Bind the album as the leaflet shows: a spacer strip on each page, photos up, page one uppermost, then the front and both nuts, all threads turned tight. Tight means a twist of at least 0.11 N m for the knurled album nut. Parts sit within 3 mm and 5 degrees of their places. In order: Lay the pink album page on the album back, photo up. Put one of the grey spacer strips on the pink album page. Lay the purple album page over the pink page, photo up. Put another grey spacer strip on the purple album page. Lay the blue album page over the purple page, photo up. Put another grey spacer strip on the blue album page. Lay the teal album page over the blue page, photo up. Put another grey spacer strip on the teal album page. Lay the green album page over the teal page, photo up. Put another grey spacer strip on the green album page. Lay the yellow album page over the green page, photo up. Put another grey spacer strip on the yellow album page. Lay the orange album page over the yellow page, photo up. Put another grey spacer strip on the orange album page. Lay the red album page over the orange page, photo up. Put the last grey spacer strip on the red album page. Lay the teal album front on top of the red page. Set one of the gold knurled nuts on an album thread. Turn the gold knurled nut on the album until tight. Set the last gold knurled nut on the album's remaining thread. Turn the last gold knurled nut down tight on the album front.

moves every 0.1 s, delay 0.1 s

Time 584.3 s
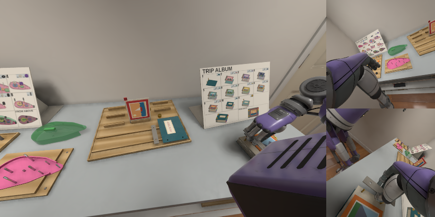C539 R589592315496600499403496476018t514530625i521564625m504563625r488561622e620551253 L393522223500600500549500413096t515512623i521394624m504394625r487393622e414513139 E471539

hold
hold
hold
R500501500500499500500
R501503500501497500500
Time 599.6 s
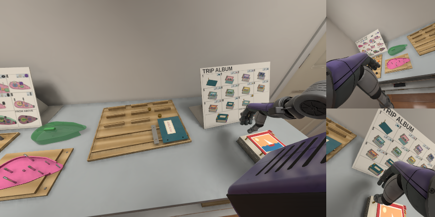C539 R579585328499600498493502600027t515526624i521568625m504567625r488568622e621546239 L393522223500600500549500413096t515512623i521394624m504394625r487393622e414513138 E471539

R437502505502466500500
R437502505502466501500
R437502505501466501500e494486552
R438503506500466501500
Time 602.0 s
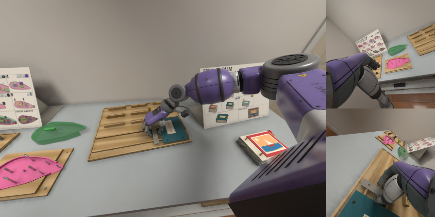C539 R489606335498600500402498478027t515526624i521568625m504567625r488568622e576530318 L393523223500600500549500413096t515512623i521394624m504394625r487393622e414514139 E471539

Rt500505500i500495500m500495500r500495500
Rt500505500i500495500m500495500r500495500
Rt500505500i500495500m500494500r500495500
Rt500502499i500499499m500499499r500494500
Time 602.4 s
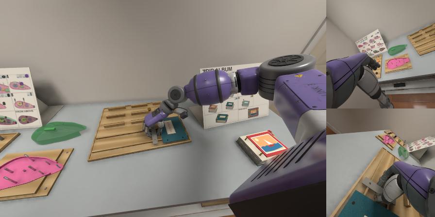C539 R488607335498600500402498478020t515529625i521564626m504563626r488563622e575530318 L393523223500600500549500413096t515512623i521394624m504394625r487393622e414513139 E471539

Rt500507498i500497499m501499499
Rt501509498r500499500
Rt500509498i500496499m500498500r500499500
Ri500495499
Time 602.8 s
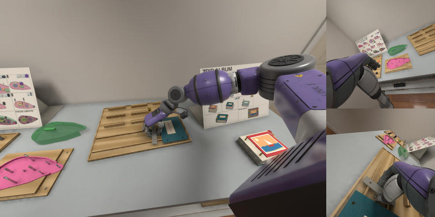C539 R488607335498600500402497478019t516530625i521564626m504563625r488560622e575530318 L393523223500600500549500413096t515512623i521394624m504394625r487393622e414513139 E471539

Rt499507498m500498499r500498499
hold
R500498500
R500489500
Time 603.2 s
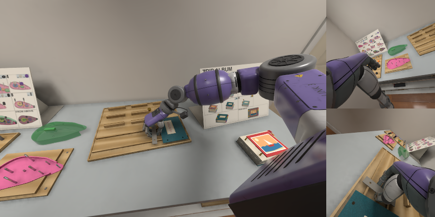C539 R488607335498600500402498478018t516530625i521563626m504562625r487560622e575530318 L393523223500600500549500413096t515512623i521394624m504394625r487393622e414513139 E471539

R502477500
R514470497
R529469494
R546479491
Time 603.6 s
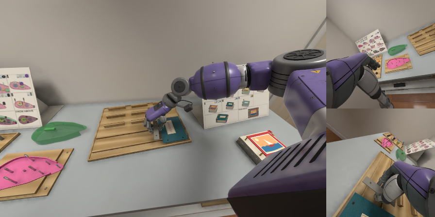C539 R492597334497600500402497478018t515530625i521563626m504562625r487560622e579527316 L393523223500600500549500413096t515512623i521394624m504394625r487393622e414513138 E471539

R558490488500499500500
R564495487
R562495487
R564496486
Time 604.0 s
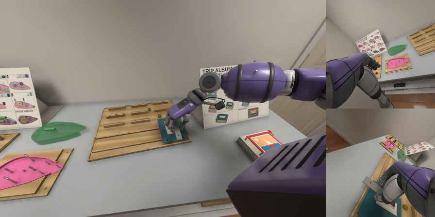C539 R516592330497600500403497478018t515530625i521563626m504562625r487560622e599529302 L393523223500600500549500413096t515512623i521394624m504394625r487393622e414513138 E471539

R564496486499499500500
R563496487
R563495488
R564495487e515518455
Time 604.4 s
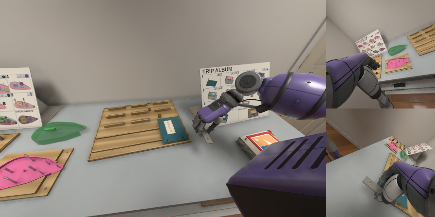C539 R544590324496600500403496477018t515530625i521563626m504562625r487560622e615539280 L393523223500600500549500413096t515512623i521394624m504394625r487393622e414513138 E471539

R565496487e511514458
R563496487e507509465
R563496488
R558503489499499499500
